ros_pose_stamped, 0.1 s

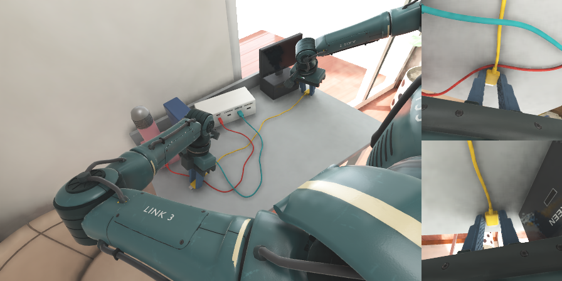R 541 -311 17, 9 -33 -94, 97 24 1, 25. L 445 257 16, -8 34 -94, -98 -20 1, 21. Base. Camera 74 303 561, 65 -22 -73, -49 -85 -18
right_pose: {position: {x: 0.5415, y: -0.3115, z: 0.0166}, orientation: {x: 0.608, y: 0.775, z: -0.104, w: 0.138}}
right_gripper: {position: 0.0252}
left_pose: {position: {x: 0.4447, y: 0.2570, z: 0.0160}, orientation: {x: -0.763, y: 0.622, z: 0.138, w: 0.109}}
left_gripper: {position: 0.0206}
base: {forward: 0.0000, left: 0.0000, turn_left: 0.000}

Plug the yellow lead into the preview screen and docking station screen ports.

right_pose: {position: {x: 0.5415, y: -0.3115, z: 0.0168}, orientation: {x: 0.608, y: 0.775, z: -0.103, w: 0.138}}
right_gripper: {position: 0.0000}
left_pose: {position: {x: 0.4447, y: 0.2570, z: 0.0160}, orientation: {x: -0.763, y: 0.623, z: 0.137, w: 0.108}}
left_gripper: {position: 0.0000}
base: {forward: 0.0002, left: 0.0000, turn_left: 0.000}
